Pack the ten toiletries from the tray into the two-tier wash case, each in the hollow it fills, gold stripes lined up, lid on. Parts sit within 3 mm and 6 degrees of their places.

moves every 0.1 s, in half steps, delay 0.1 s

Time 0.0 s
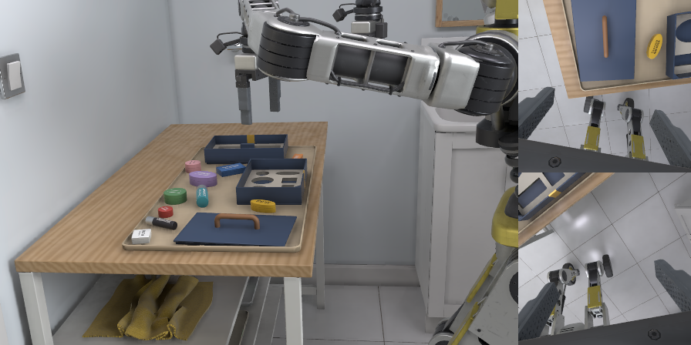C518 R565563624500600500548500588110e636494633 L499570546500600500548500588110e510528476

hold
B500500496
B500500486
B500500472
R502500502 L502500502 B500500458
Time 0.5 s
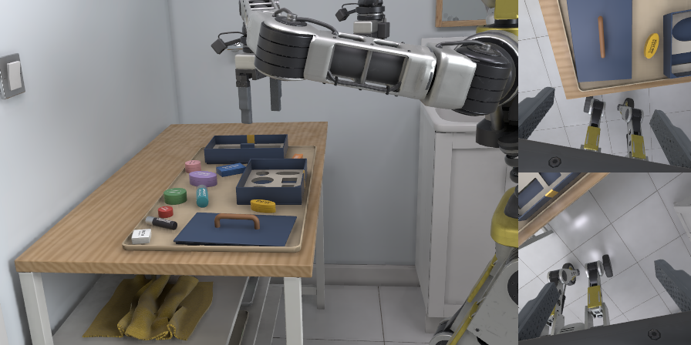C518 R568563625500600500550500586110e637494633 L499570549500600500550500586110e510528478

B500500446
L502500502 B500500437
R502500500 L500500502 B500500430
L500500502 B500500426
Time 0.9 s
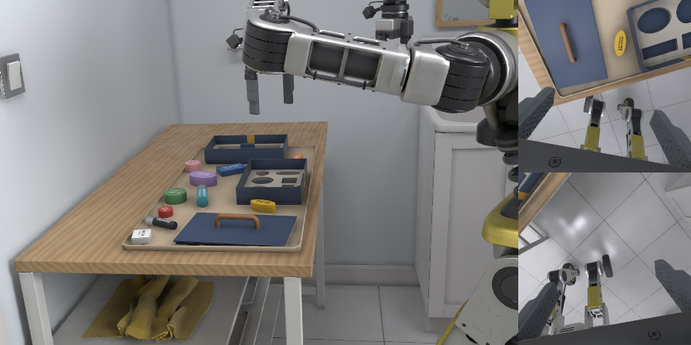C518 R586563633500600500564500577110e654494629 L506570570500600500564500577110e504528496

B500500425
B500500428
B500500432
B500500440
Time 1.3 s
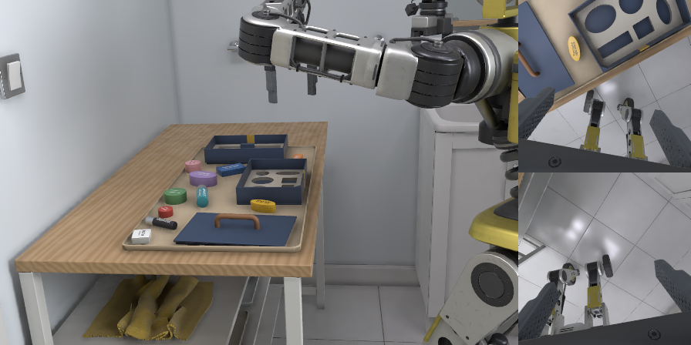C518 R611563638500600500579500561110e677494619 L519570594500600500579500561110e501528522

B500500450
B500500462
R498500500 L498500498 B500500475
B500500489
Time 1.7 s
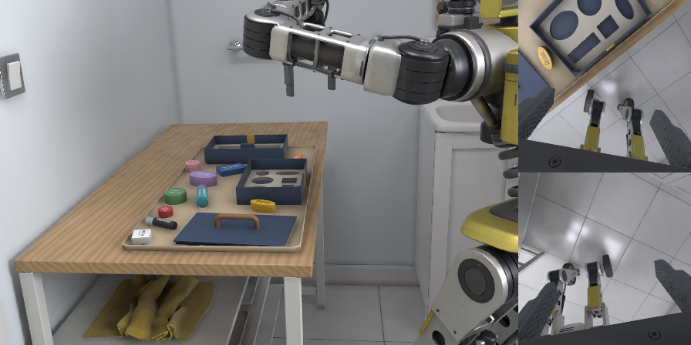C518 R627563638500600500587500549110e691494609 L530570608500600500587500549110e502528541

R496500500 L498500498 B505500498
B515500500
B527500500
B539500499
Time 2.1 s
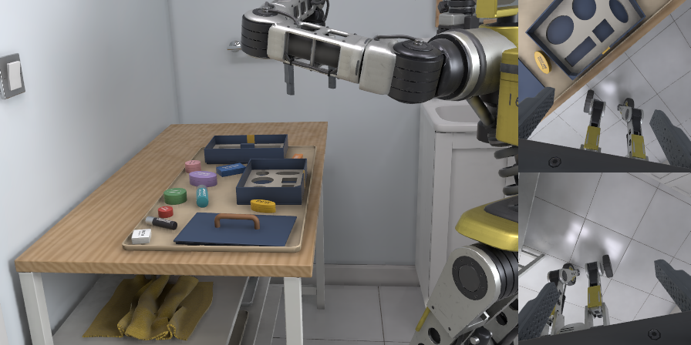C518 R626563641500600500588500548110e691494610 L529569611500600500588500548110e501528545

B549500499
B556500499
L498502502 B561500499
B565500499
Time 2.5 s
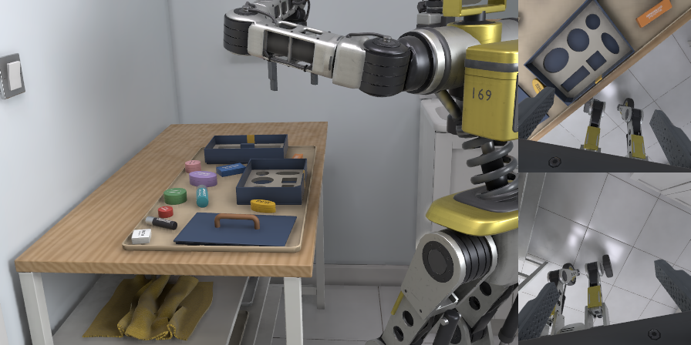C518 R616563660500600500588500548110e682494627 L518570631500600500588500548110e492528562

B567500499
B566500499
B562500499
B557500499
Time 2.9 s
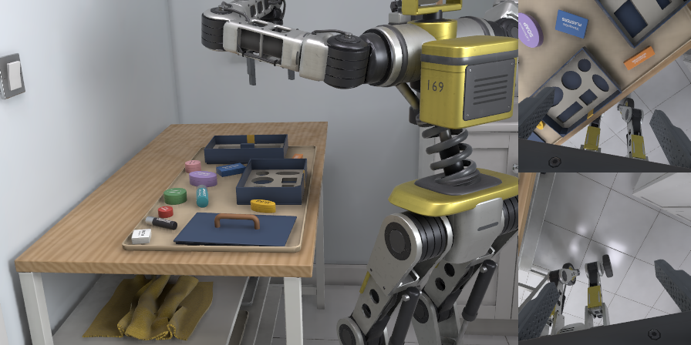C518 R603563685500600500588500548110e668494652 L504570656500600500588500548110e478528588

B551500499
B542500499
B531500500
B520500500
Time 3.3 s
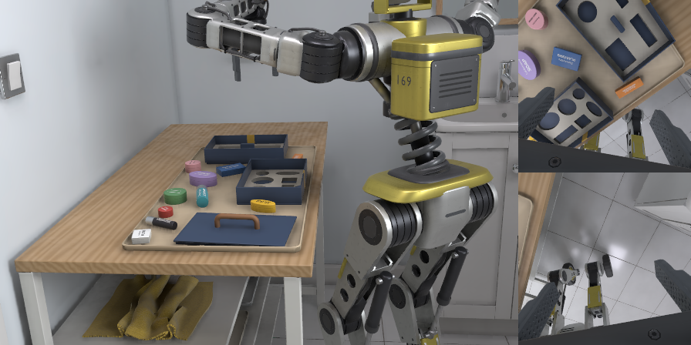C518 R593563704500600500588500548110e658494671 L495570675500600500588500547110e468528608

B509500500
B501500505
B499500514
B500500526
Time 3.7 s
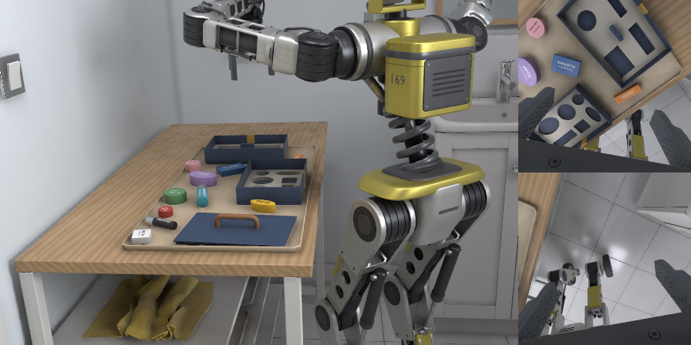C518 R590563706500600500587500549110e655494676 L492570677500600500588500548110e465528612

B500500537
L498500500 B500500547
R498498498 B501500555
L498500498 B501500563
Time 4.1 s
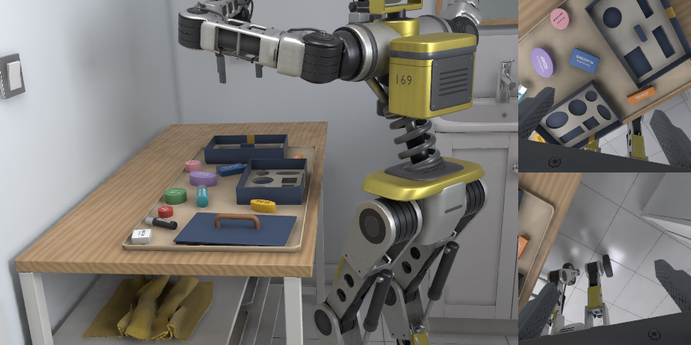C518 R577563706500600500581500559110e646494683 L483570665500600500581500558110e464528599

B500500569
B500500574
R500500500 L500498498 B500500578
B500500580
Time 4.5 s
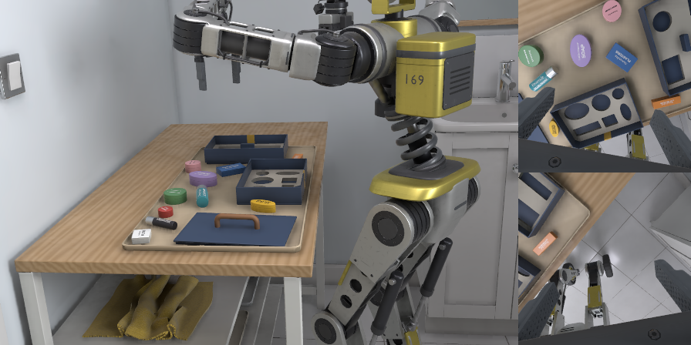C518 R552563702500600500567500574110e626494694 L470570642500600500567500574110e464528575

B500500580
R500500498 B500500578
B500500574
B500500569
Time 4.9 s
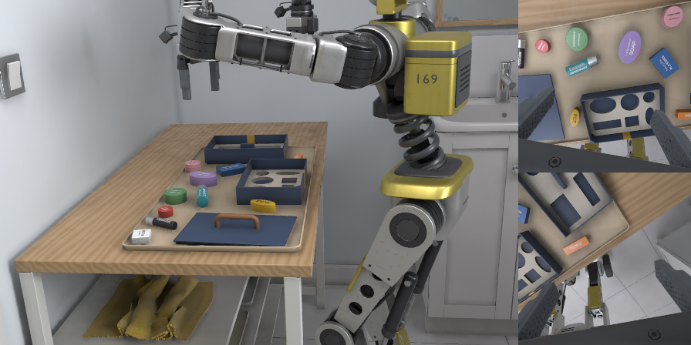C518 R524563690500600500545500589110e594494702 L460570611500600500545500589110e474528541

B500500563
B500500556
B500500547
R502500502 B500500537
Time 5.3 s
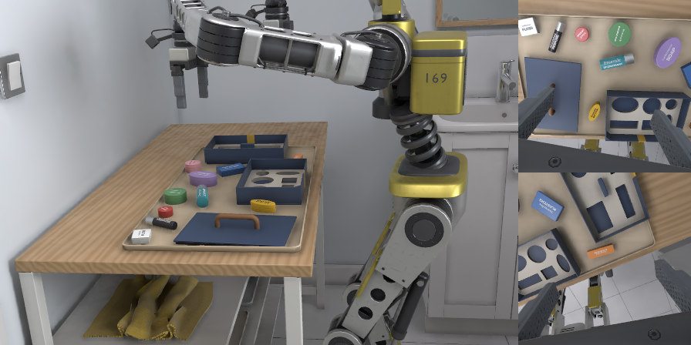C518 R510563680500600500531500595110e579494702 L459570591500600500531500595110e482528527

L500500502 B500500526
B500500515
R502500502 L502500504
hold
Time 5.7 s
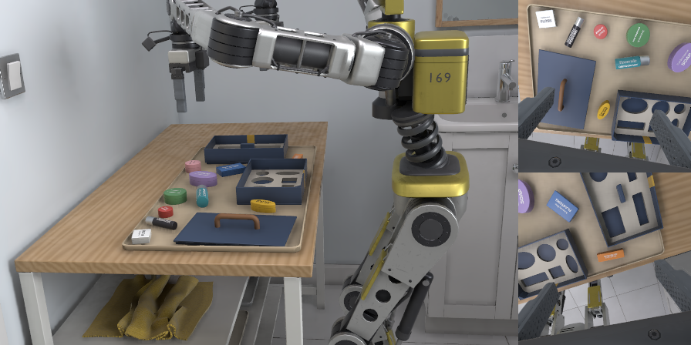C518 R504563675500600500524500597110e570494702 L459570583500600500524500597110e488528518

L500500502
hold
hold
hold
hold
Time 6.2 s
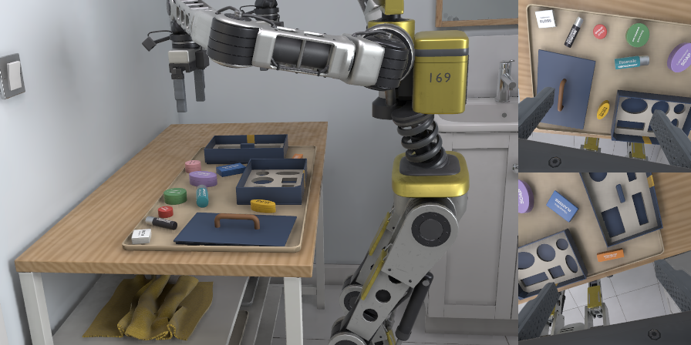C518 R504563675500600500524500597110e570494702 L459570584500600500525500597110e488528519

R500508500e500508500 L500508500e500508500
R500522500e500522500 L500522500e500522500
R500540500e500536500 L500540500e500538500
R500550500e498544502 L500548500e500546498
R500552500e498544502 L500550500e500546498
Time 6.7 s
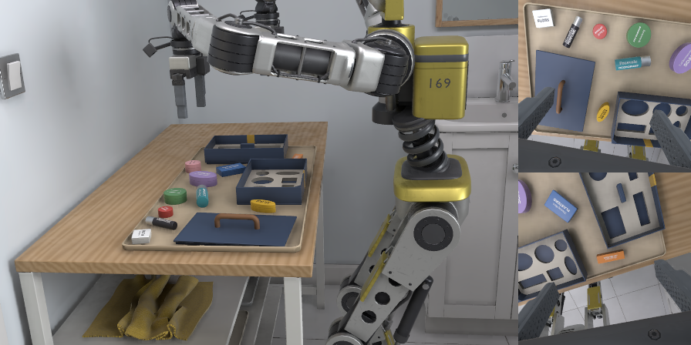C518 R504569675500600500524500597110e570501702 L459576584500600500525500597110e488535519

R500544500e500542500 L500544500e500542500
R500532500e502540498 L500534500e500538500
R500516500e504530498 L500518500e502526502
Re502512498 L500504500
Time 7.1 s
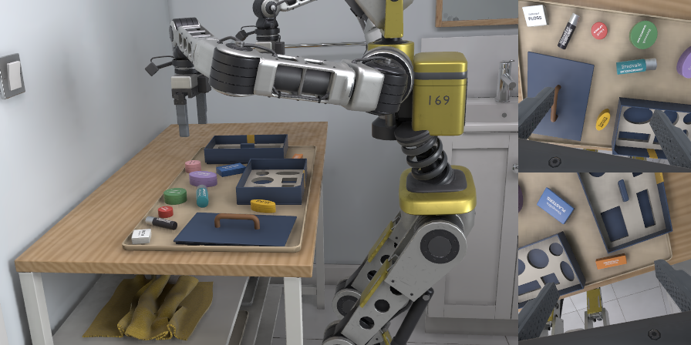C518 R504577675500600500524500597110e570508702 L459584584500600500524500597110e488542519

R500500500
hold
hold
hold
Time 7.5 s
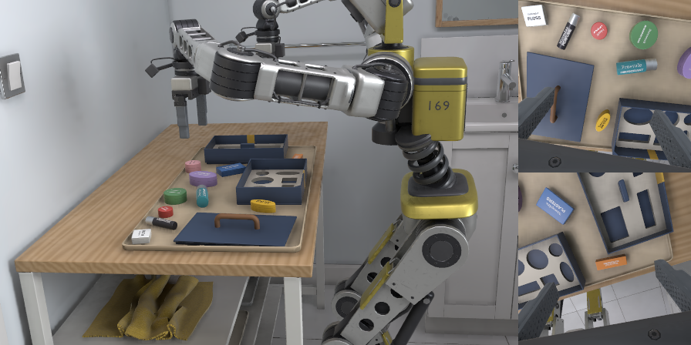C518 R504578675500600500524500597110e570509702 L459584584500600500525500597110e488543519

hold
R500498504
R499496508498502502500
R498496514497504506500
R500494520495506508500
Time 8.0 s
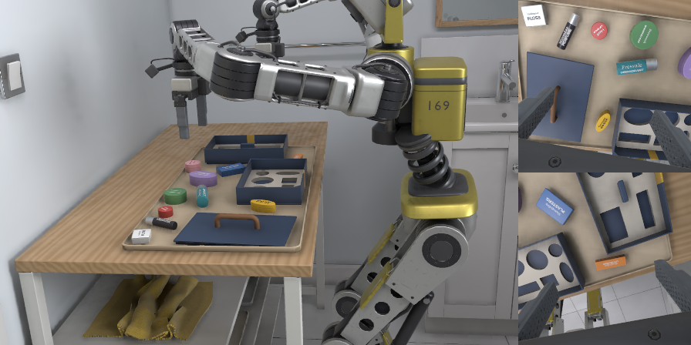C518 R504578676500600499525501597110e571509702 L459585584500600500525500597110e488543519

R501492524495506508500
R501492530493508507500
R500492534493508509500
R500492538491510511500
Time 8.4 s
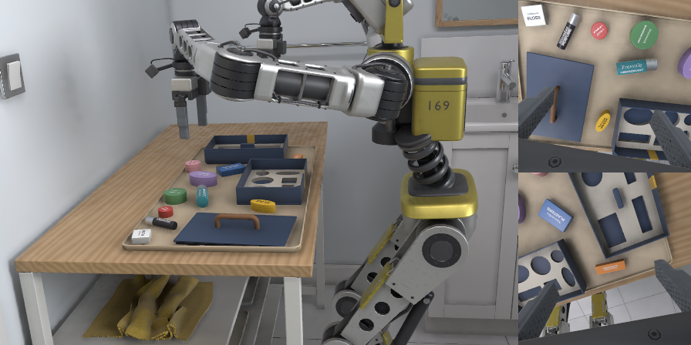C518 R504576681494600496529506595110e576512706 L459585584500600500525500597110e488543519

R502494540491510513500
R503496543488510515500
R505498543488512515500
R505502543486512515500
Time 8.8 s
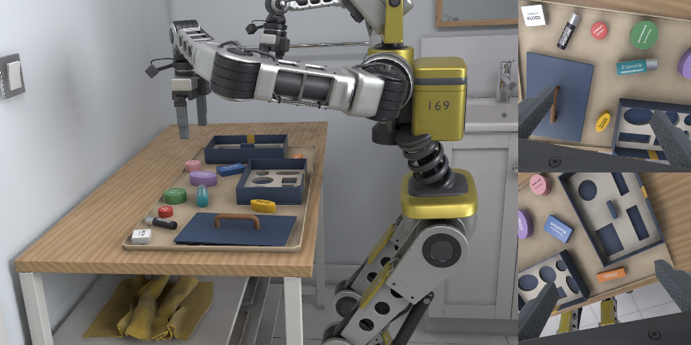C518 R505575690484598489535516592110e584520712 L459585584500600500525500597110e488543519

R505506543484510514500
R504512541482510516500
R502518538482510516500
R498522532480510516500
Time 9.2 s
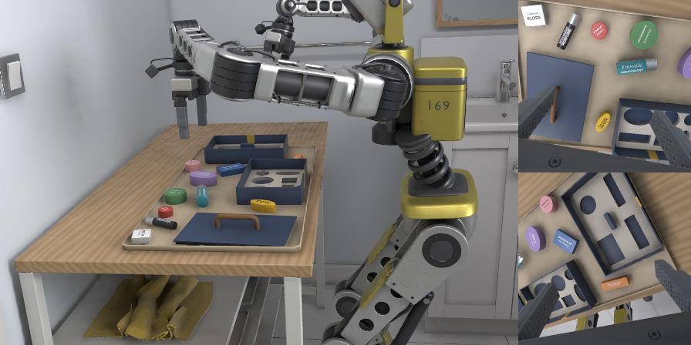C518 R506576699471593479540531586110e593533718 L459585584500600500525500597110e488543519

R495526526480508518500
R492532517478506518500
R487536509478504518500
R478538498476502515500e494598501
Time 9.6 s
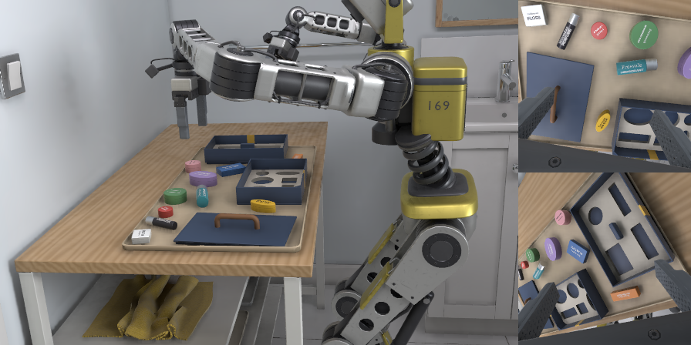C518 R505581705458585467539550577110e598553722 L459585584500600500525500597110e488543519

R472538485476498515500e487600494
R463538472476496517500e473600489
R458538461476494517500e466602482
R449532448476492517500e453598475
